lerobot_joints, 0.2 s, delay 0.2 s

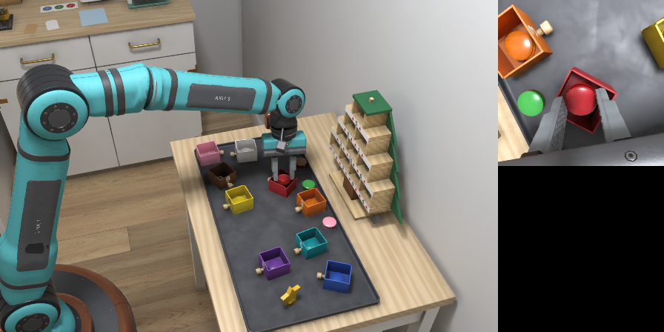R joints -16 16 96 -12 73 -66, 762 153 56, -2 -21 -98, -100 8 0, 34. Camera 487 -849 1050, 13 72 -68, 98 -18 -1
{"j1.pos": -15.9, "j2.pos": 15.6, "j3.pos": 96.3, "j4.pos": -12.0, "j5.pos": 72.6, "j6.pos": -65.7, "grip.pos": 31}

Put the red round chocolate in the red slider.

{"j1.pos": -13.1, "j2.pos": 14.6, "j3.pos": 98.5, "j4.pos": -2.7, "j5.pos": 67.3, "j6.pos": -71.5, "grip.pos": 28}
